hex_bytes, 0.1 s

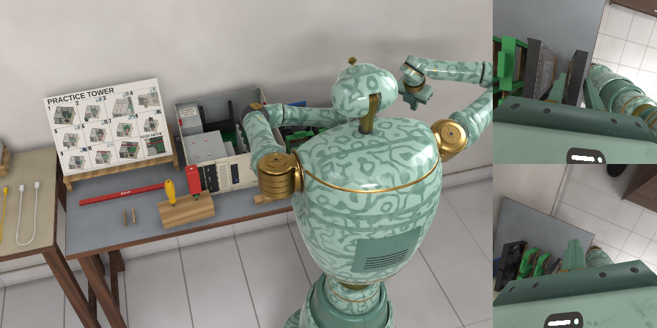R 517 1159 1416, 22 94 25, 75 1 -67, 0. L 310 1322 1346, 33 94 8, 23 0 -97, 33. Base. Camera 2238, -4 70 71, 100 6 0

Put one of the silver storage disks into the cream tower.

800800800800800800FFF8028047F4800800800FFF800800800
